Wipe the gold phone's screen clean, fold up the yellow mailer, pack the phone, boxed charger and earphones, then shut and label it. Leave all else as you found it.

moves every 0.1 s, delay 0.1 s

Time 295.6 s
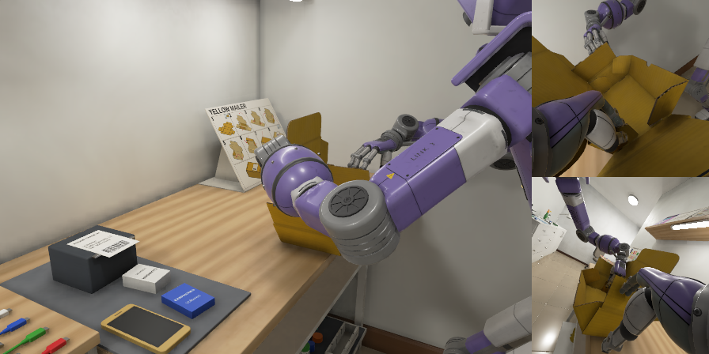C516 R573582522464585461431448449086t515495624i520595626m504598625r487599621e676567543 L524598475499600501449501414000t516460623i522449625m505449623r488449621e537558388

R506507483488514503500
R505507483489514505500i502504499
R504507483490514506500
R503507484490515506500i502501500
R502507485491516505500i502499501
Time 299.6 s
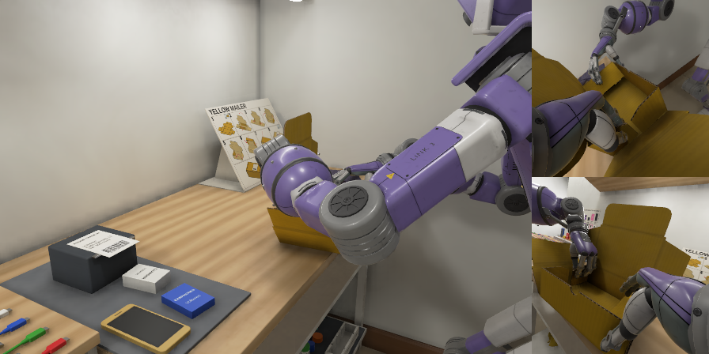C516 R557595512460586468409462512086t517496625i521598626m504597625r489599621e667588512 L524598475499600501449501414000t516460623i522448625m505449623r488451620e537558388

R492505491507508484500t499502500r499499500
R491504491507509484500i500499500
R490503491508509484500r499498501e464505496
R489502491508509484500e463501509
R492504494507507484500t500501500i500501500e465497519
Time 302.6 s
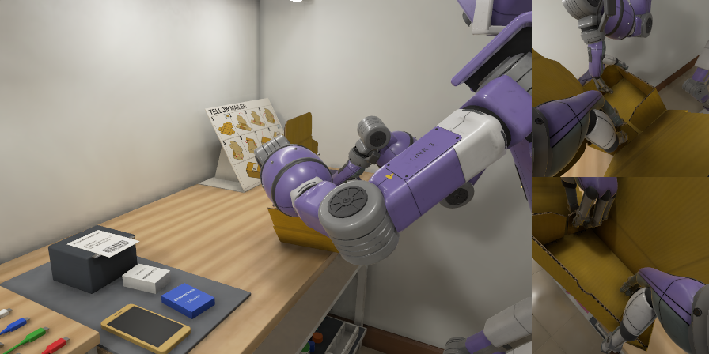C516 R558600512528596506408526528088t516495624i521598626m504598625r490598622e628586520 L524598475499600502449501414000t516460623i522448625m505449623r488450621e537558388

R502497509t499501500r491492501
R503498510501502500500r491492500
R502499509
Rt499500500r490493500
R502501507
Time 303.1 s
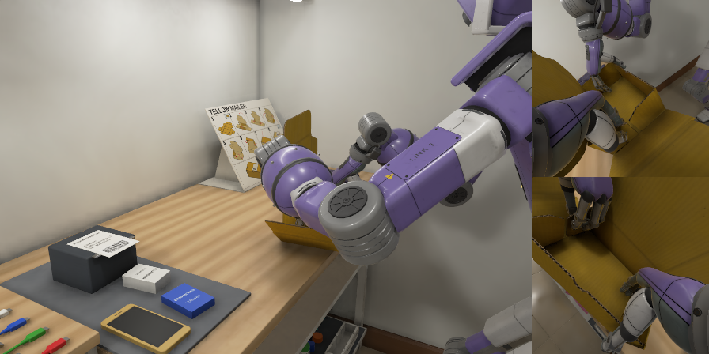C516 R558599513528596505407526526087t515496624i521598626m504598625r489597622e628585521 L524598475499600502449502414000t516459623i522447626m505448624r488450621e537558388

R502501507
hold
Rr490494500
R504504507501499501500r489494500 L499512497
R508508508501492503500 L499512498
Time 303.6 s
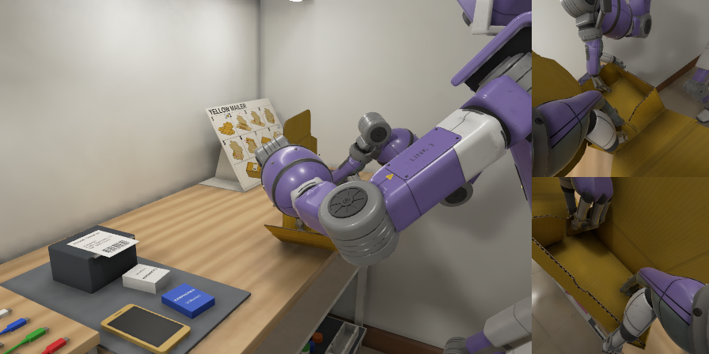C516 R558599513528596505407526526087t515496624i521598626m504598625r489598622e628585521 L524598475499600502449502414000t516459622i522447626m505448624r488450621e537558388

R510508510501489504500 L500511499
R509505511501488504500 L500511500
R507503512500487504500 L500512500
R506502512500487504500r493493501 L500512499
R506501512500486505500 L500511499498500499500
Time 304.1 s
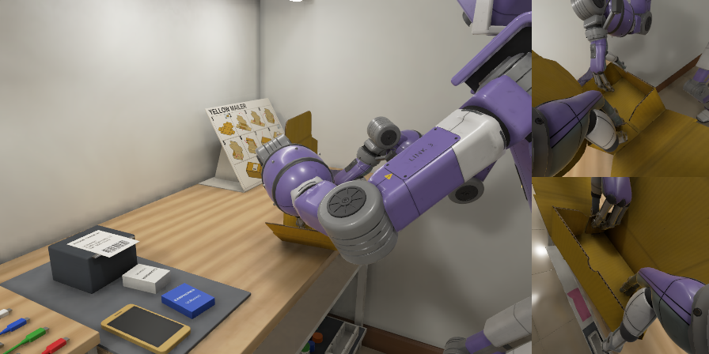C516 R562601516519598511402519502087t515496624i521598626m504598625r484599621e639585527 L525598477499600502449501414000t516459623i522447626m505448623r488450621e537559389

R505501512499486505500
R503501510499491503500r496492501
Rr497492502
Rr498492502
Rr499492501
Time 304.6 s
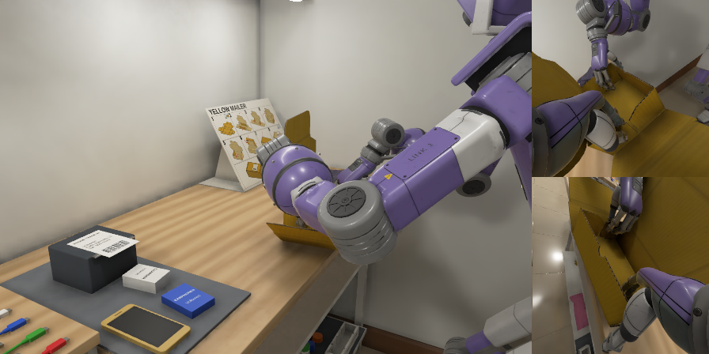C516 R563601519510599512403513480087t515496624i521598626m504598625r482599622e646582533 L525598477500600502449501414000t516459623i522447626m505449623r488450620e537559390

Rt500502500m500499500r502496501
R500501505500499501500t500508500i500495500m500493500r504500500
R500501506499495501500t500513500i500489500m500488500r504501500
R499501506498492501500t500512500m500488500
R498500506498491502500t500512500i500490500m500488500r501500500
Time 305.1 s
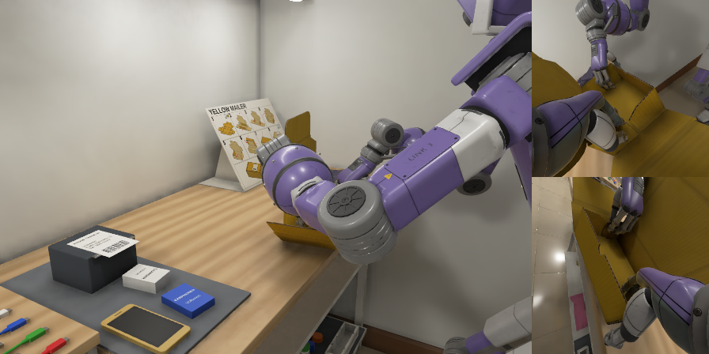C516 R563602520509599512404512475069t515506624i521590626m504589625r488601622e647581534 L525598477500600501449501414000t516459623i522447626m505449623r488450620e537559390

R497501506498491502500t500511500i500490500m500488500r499500500
R497501505498491502500t500511500i500490500m500495500r499500500
R498501504498491501500t500509500i500489500m500502500
R498501504498491501500t500508500i500487499
R497500504498491502500t500508500i500488500
